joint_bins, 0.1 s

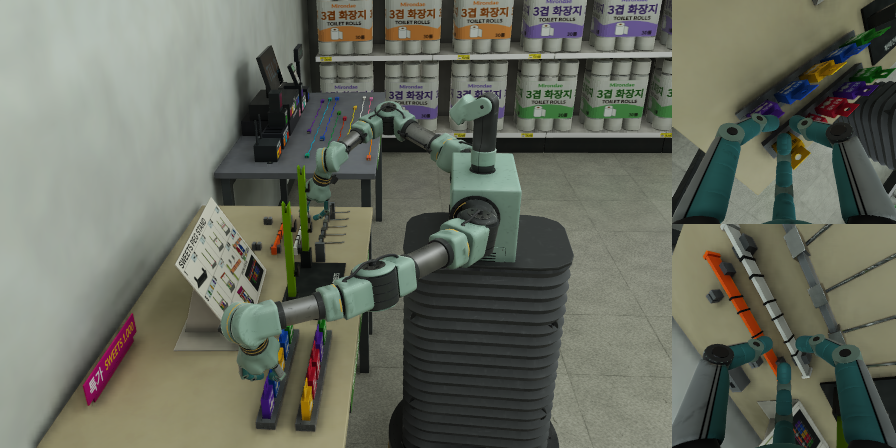R joints 110 44 -118 105 100 -86 -34, 573 -294 115, 35 -21 -91, -47 80 -37, 32, tips 0 -24 147, 21 12 147, -21 12 147. L joints 97 59 -106 31 -96 124 -156, 496 558 132, 3 -49 -87, 5 -87 49, 15, tips 0 16 146, 13 -7 146, -13 -8 146. Torso joints 262. Base. Camera 128 1670 1052, 16 -89 -44, -99 -16 -3

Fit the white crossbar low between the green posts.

126 127 128 115 139 129 136 58 128 128 128 128 128 128 128 128 128 128 128 128 128 128 128 128 27 128 128 128 128 128 128 128 128 128 128 128 128 128
